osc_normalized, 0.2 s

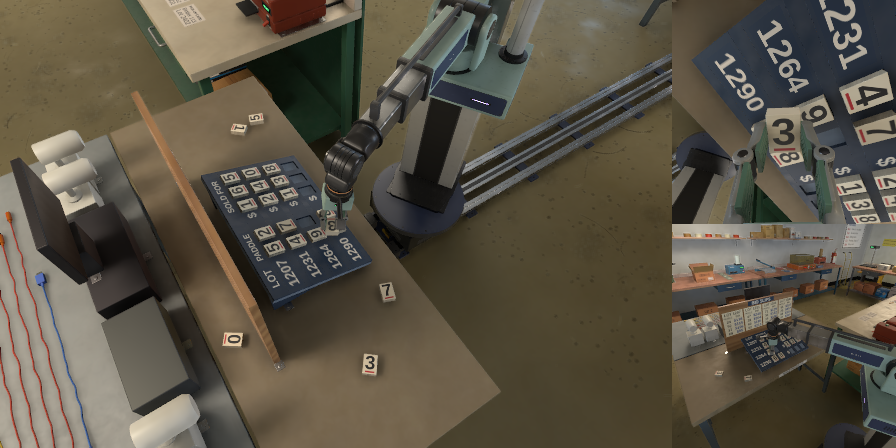R 721 -92 109, 13 -8 -99, 51 -85 14, 33. Base. Camera 1271 192 1100, -47 -23 -85, -44 90 0

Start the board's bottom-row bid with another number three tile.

[-0.181, -0.191, -0.028, 0.036, -0.084, -0.376, 1.00, 0.000, 0.000, 0.000]
